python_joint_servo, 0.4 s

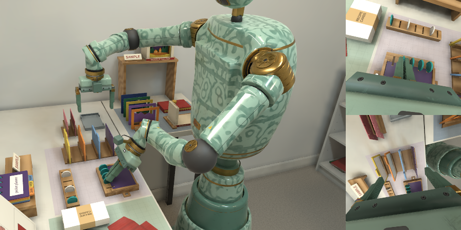R joints 81 37 -80 95 116 -113 0, 492 -179 994, 0 0 -100, -100 -8 0, 110. L joints 57 21 -94 98 39 -96 -56, 481 61 840, 65 5 -76, 7 -100 0, 3. Torso joints 376. Base. Camera 629 980 1546, -33 -83 -44, -94 33 8
right.servo_j([1.406, 0.639, -1.389, 1.658, 2.016, -1.978, -0.004])
right.gripper.move(0.110)
left.servo_j([0.998, 0.362, -1.641, 1.717, 0.688, -1.673, -0.983])
left.gripper.move(0.003)
torso.move(0.376)
base.move(0.000, 0.000, 0.000)

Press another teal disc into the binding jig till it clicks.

right.servo_j([1.409, 0.640, -1.389, 1.662, 2.019, -1.980, -0.001])
left.servo_j([1.002, 0.371, -1.631, 1.742, 0.714, -1.694, -0.982])
left.gripper.move(0.000)
